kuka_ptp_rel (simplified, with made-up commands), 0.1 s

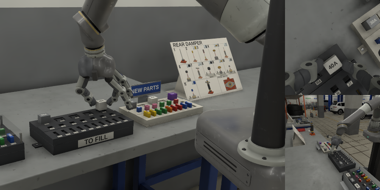R joints -66 46 -46 98 9 44 116, 622 256 945, 30 -19 -94, -35 -93 7, 33, tips 0 -28 176, 30 94 176, 0 27 178, -30 94 176. Torso joints 779. Camera -499 547 1317, 89 -35 -29, -35 -94 4

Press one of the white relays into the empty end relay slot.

PTP_REL {A1 0.12, A2 0.17, A3 0.13, A4 0.02, A5 0.18, A6 -0.23, A7 0.00}
GRIP(17.8)
